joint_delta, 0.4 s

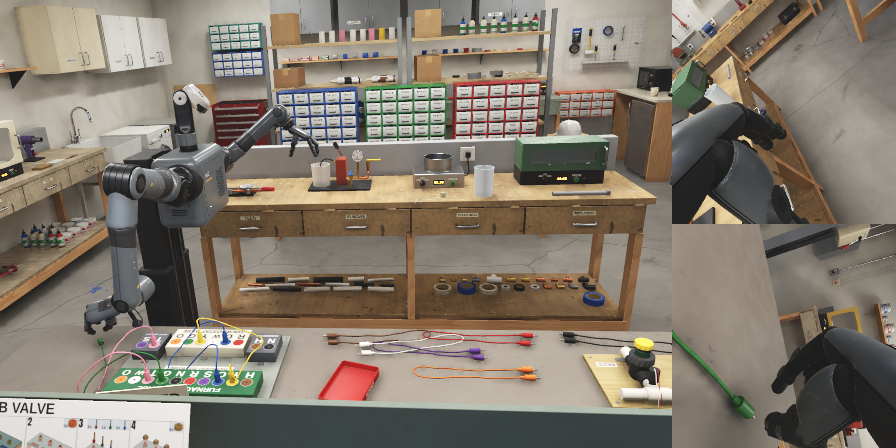R joints -16 116 -81 117 -88 51 -41, -136 -439 59, -43 43 -79, -85 -49 19, 9, tips 16 28 123, 25 64 125, 6 44 75, -13 40 67. L joints -30 64 65 106 86 -92 -12, 332 635 360, 0 0 -100, -100 0 0, 96, tips 17 13 122, 29 -106 123, 6 -107 125, -18 -107 121. Torso joints 757. Base. Camera 806 -1758 868, -13 93 -33, 99 12 -5

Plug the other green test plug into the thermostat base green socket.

R502482505489488508515501t500500500i500500500m500500500r500501500 L500500500501500500501500
